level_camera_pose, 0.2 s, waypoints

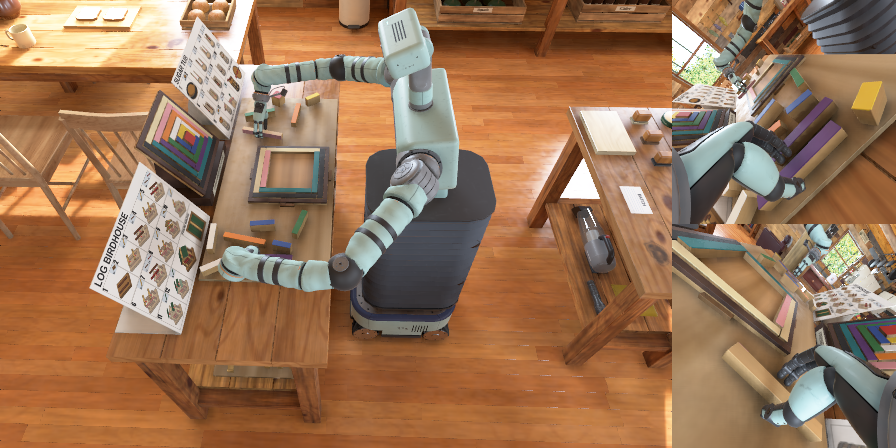R -289 1217 1353, -1 100 -2, -27 -3 -96, 37, tips 13 15 105, 18 65 106, 3 64 105. L -250 1192 729, 0 100 0, -2 0 -100, 30, tips 12 -18 105, 17 -60 105, 3 -61 106. Base. Camera 2048, -1 80 60, 100 1 0
R428804588499600498473497404037t500500500i500500500m500500500 L437798432500600500498500400030t500500500i500500500m500500500 B500500500

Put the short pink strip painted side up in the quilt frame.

R428801589499600498473497404037 L437798432500600500498500400031
